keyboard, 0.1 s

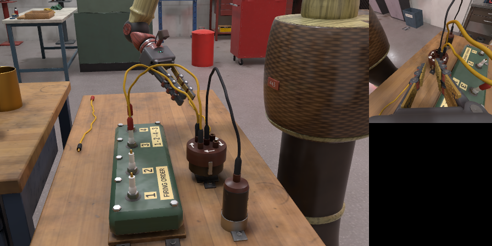R 0 322 971, 55 55 -63, -73 -5 -68, 27. Base. Camera 512, 0 39 92, 100 0 0

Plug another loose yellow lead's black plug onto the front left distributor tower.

> a1 r8 w13 i2 q8 j4 z4
